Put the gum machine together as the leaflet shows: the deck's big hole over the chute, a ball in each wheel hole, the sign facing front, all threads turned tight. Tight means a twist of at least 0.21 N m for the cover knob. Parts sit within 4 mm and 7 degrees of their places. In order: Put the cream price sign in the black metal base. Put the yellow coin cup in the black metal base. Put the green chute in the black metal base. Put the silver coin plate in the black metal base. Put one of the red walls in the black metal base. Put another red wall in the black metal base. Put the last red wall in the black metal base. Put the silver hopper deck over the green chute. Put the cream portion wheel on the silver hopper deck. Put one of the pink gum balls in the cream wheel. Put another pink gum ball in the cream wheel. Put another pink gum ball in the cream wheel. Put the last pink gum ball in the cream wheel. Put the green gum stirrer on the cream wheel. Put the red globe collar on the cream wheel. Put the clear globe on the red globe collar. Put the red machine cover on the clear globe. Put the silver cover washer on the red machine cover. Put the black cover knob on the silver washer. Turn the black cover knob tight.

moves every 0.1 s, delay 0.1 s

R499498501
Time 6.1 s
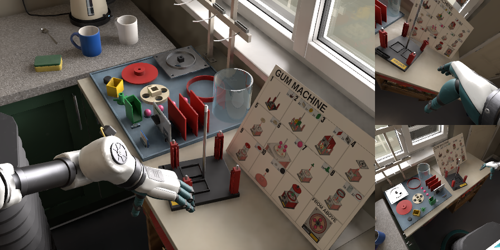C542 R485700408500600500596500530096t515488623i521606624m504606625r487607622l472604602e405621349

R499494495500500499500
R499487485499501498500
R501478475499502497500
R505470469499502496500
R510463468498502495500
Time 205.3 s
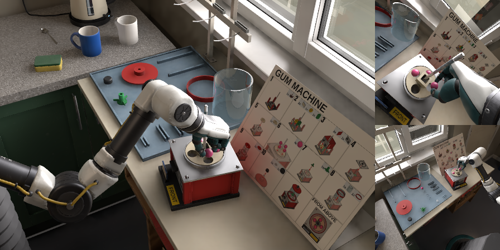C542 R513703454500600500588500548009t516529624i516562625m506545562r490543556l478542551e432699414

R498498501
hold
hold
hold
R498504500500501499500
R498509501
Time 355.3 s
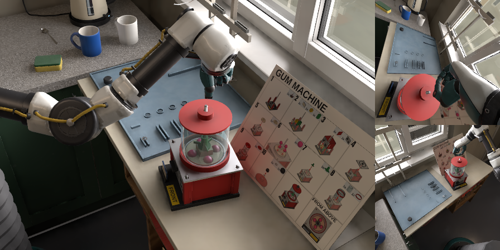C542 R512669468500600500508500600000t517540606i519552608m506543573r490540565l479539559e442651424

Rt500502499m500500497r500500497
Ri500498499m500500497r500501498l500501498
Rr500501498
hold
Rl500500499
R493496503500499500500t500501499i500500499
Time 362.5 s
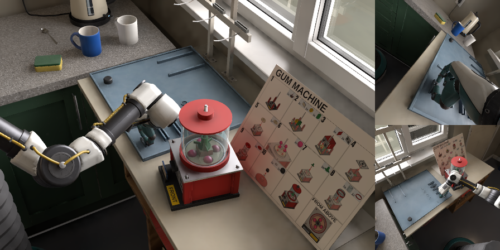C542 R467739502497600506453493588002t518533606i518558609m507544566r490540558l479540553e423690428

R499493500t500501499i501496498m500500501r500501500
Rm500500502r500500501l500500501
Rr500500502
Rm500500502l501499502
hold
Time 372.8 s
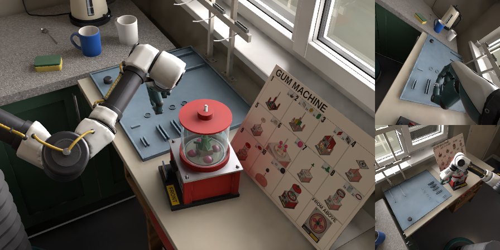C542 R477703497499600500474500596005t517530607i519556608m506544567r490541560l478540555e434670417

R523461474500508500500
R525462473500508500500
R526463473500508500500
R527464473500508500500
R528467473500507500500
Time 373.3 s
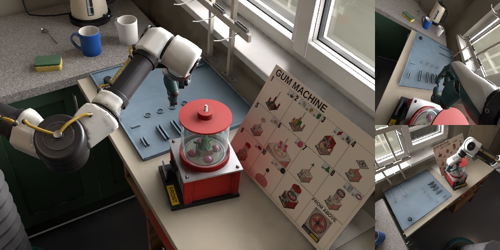C542 R490684483500600501487499599005t517530607i519556608m506544567r490541560l478540555e437652408

R531470473499507500500
R532473473499507500500
R530480475499506500500
R526488477499505500500i501495498r500500499
R519498483t500502499m500500499l501501499
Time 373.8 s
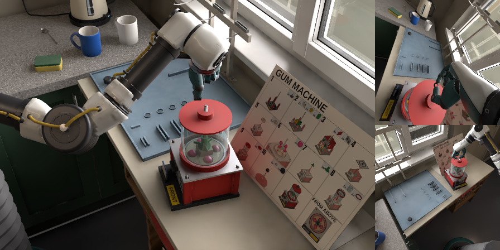C542 R506669469499600501500499600005t517530607i519556608m506544567r490541560l478540555e441651418

R511505489i501495497r500501498
R504506494499501499500m500500498l501501498
R500503497r500501498
Rt500503498i500496498l500500499
hold
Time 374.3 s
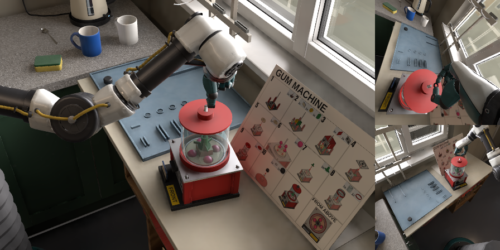C542 R513671464499600500503500600005t518530608i519555608m506544566r490542558l479541553e442650425

R498498500
hold
hold
hold
hold
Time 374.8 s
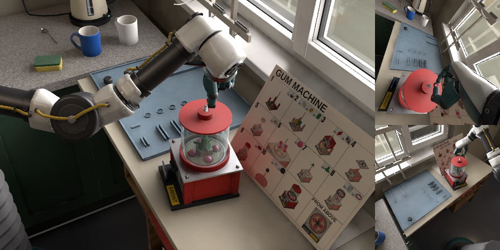C542 R513671464499600500503500600004t518531608i519556608m506544565r490542558l478541552e442650426

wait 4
R496499500
hold
R496498499
hold
hold
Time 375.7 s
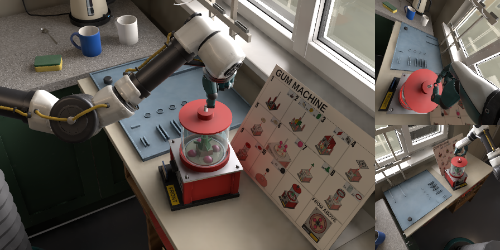C542 R513671464499600500503500600004t518531608i519556608m506544565r490542558l478541552e442650425

hold
R497499502 B500500499
R497499505500499500500 B500500496
R497499511500498500500 B500500493
R497498516500497500500 B500500489
R496498521500497500500 B500500486
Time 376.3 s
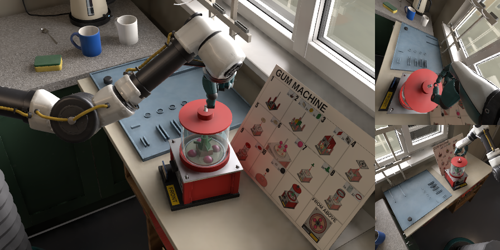C542 R513671464499600500503500600004t518531608i519556608m506544565r490542558l478541552e442650426

R496498524500497499500 B500500483
R496499526500496499500 B500500481
R496498528500496500500 B500500479
R496498530500495500500 B500500478
R496498530500495500500 B500500478
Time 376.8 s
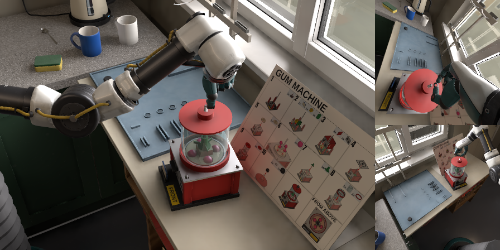C542 R513671463499600500503500600004t518531608i519556608m506544565r490542558l478541552e441650431

R496498529499496499500 B500500479
R496498527500496499500t499502497m500500499 B500500480
R496498524500496500500 B500500483
R496498519500497500500 B500500486
R496498516 B500500489
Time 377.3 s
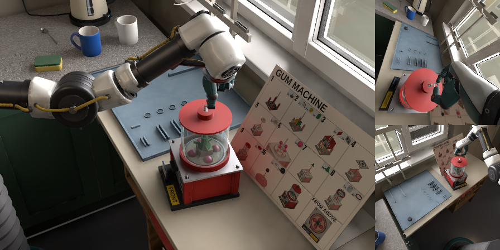C542 R513671463499600500503500600004t517531607i519556609m506544564r490542558l478541552e440646435

R497498510500499499500 B500500492
R497498505 B500500496
hold
hold
hold
hold
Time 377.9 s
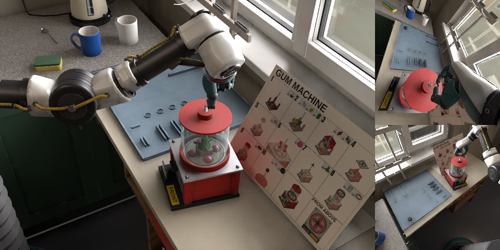C542 R513671463500600500504500600004t517531606i519556609m506544564r490542558l478541552e440645436

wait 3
R497498500500500499500
R497499499500500496500
R495500499500500492500
R493500499500500488500
R492500499500500485500t499501499i501494496
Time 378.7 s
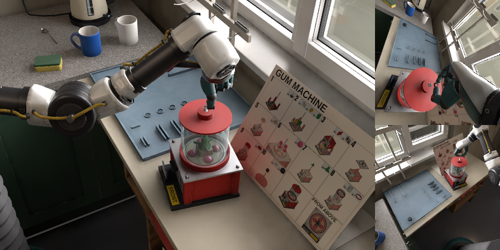C542 R513672463507600499504500600004t517531606i519556609m506544564r490542558l478541552e439650432

R492501500500500483500
R492501500500500482500
R492501501500500483500
R493501501500500486500
R494501501500499490500
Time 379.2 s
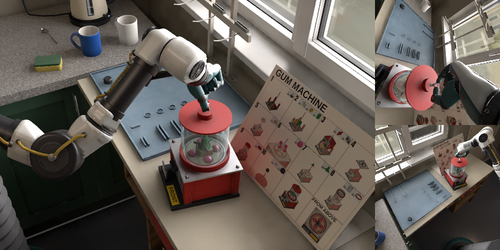C542 R511673463536593498504500600005t517530607i519555608m506544564r490542558l478541552e433663412

R496500501500499493500
R498500501
R499501500
R499501500
hold
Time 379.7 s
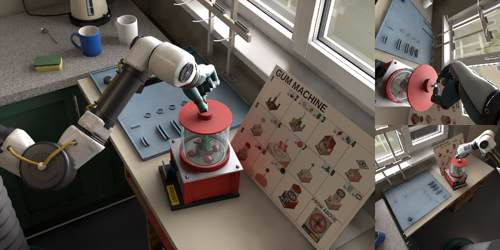C542 R511674463544590499503500600005t517530607i519555608m506544564r490542558l478541552e430664403

R499499500
R500499500
R501499500500500505500
R501499500501500510500
R501498501501500515500
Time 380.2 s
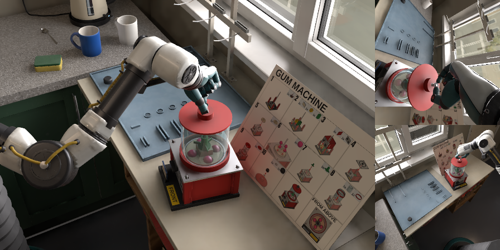C542 R511674463539592499503500600005t517530607i519555608m506544564r490542558l478541552e431664405

R501499501500501518500
R501499501500500519500
R500499501500500518500
R499500500500500516500
R498500500500500514500
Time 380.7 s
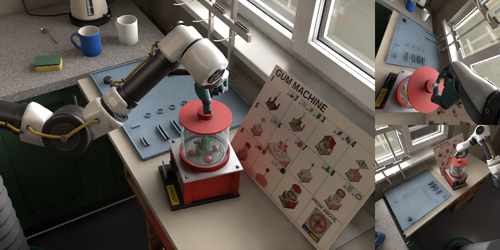C542 R511675463510600500503499600005t517530607i519555607m506544564r490542558l478541552e436659424

R497500500
R497500500t500503498i501496499
R497500499
R497499499500500500500
hold
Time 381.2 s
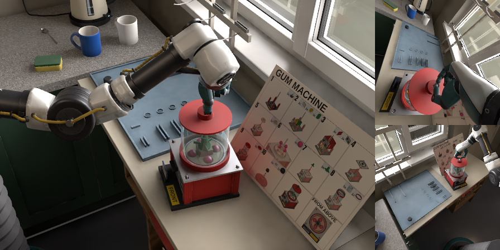C542 R511676464500600500503500600004t516530607i519554607m506544564r490542558l478541552e438653431

hold
hold
hold
hold
R497498499
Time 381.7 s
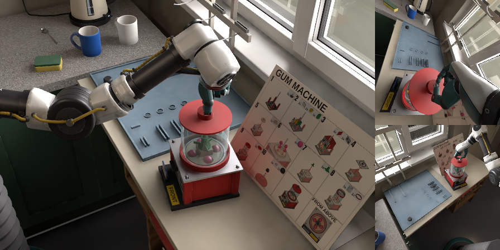C542 R511676464500600500503500600004t516530607i519555608m506544564r490542558l478541552e438652431

R497497498
hold
hold
hold
R497500499
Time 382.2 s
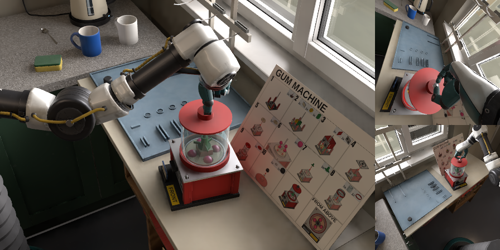C542 R511676463500600500503500600004t516531607i519555608m506544564r490542558l478541552e438652431

R497502499
R497503499
R497503499
R497503499
R497502499
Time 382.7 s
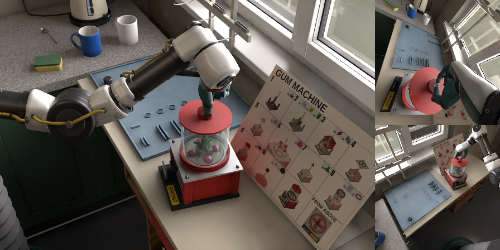C542 R511677463500600500503500600004t516531607i519555608m506544564r490542558l478541552e438653431

R497501499
R497501499
hold
hold
hold
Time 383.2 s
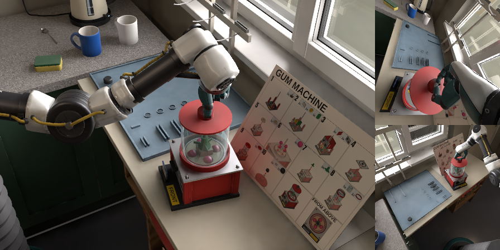C542 R511678463500600500503500600004t516531607i519555608m506544564r490542558l478541552e438654430

hold
hold
Rt501501499i500497499
Rt500500501i500499500
Rt500498500i500502500
Rt499495500i500504500
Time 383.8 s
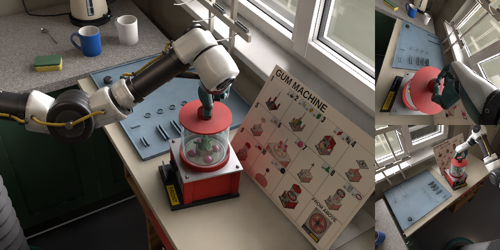C542 R511678463500600500503500600004t517531607i519556609m506544564r490542558l478541552e438654430

Rt499491500i499513499m500500503r500500502l500500502
Rt500497500i498514499m500500506r500500503l500500503
Rt501500500i498513499m500500506r500500504l500499503
Ri499503500m500500506r500498505l500500503
Ri500498500m500500504
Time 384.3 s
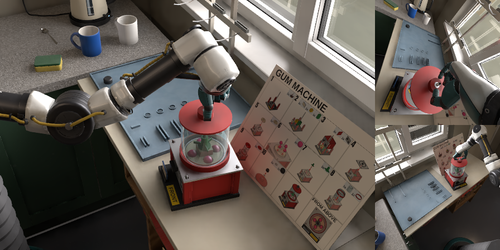C542 R511679463500600500503500600017t516526607i517572607m506544571r490542562l478540556e438654430

R497497500m500500503r500498504l500500502
R498493500r500500502
R498486500i500499500m500500501
R497480500l501500501
R497477500
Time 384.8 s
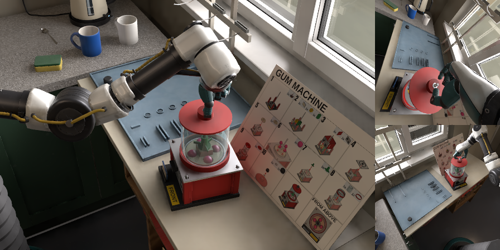C542 R511674463500600500503500600014t517526607i517568607m506544574r490540566l478540558e439652431

R497480500
R497488500l500499501
hold
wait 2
Rt501497504i499504506m500500504
Rt501488513i500515515m499505522
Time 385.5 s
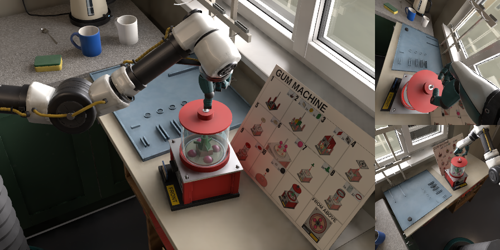C542 R511670463500600500503500600015t517526607i517568608m506544574r490540566l478539559e439649433

Rt500474517i501529517m499528544
Rt499468512i504530510m500551545
Rt500474504i506521502m501552528
Rt498487499i506508499m501538508
Rt498494499i503503499m501519500
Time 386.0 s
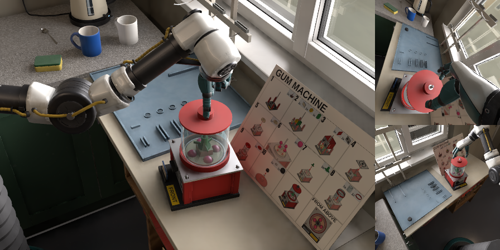C542 R511670463500600500503500600087t517494624i520603625m505588625r490540566l478539559e439649433

hold
hold
R487498509t500516501i501489500m500488500
R477499521500499500500m500488500
R468506534500497500500t500515501i500490500m500488500
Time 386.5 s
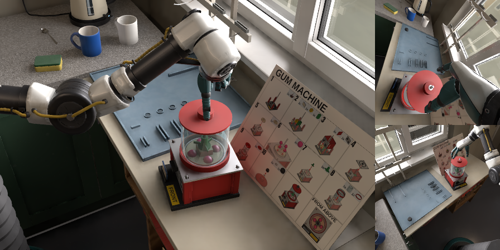C542 R510670464500600501503499600096t515491624i523601626m506604625r490540566l478539559e439650432

R466512542500497500500t500512500i500491500m500488500
R464517549500496500500t500514500i500488500m500488500
R465518551500496500500m500488500
R464520551500496501500t500504500i500491500m500490500
R464521551500496501500t500502500i500495500m500495500
